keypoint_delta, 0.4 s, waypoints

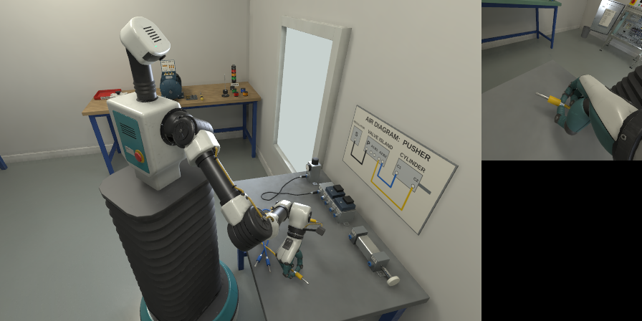R 190 857 535, 24 92 -32, -80 0 -60, 0, tips 18 35 106, 19 54 108, 6 45 63, -10 43 56, -22 42 51. Base. Camera 892, 0 55 83, 100 1 0

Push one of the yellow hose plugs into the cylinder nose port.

R498501495504500503497500497t501506497i502494496m500500500r500499500l501500500 B500500500
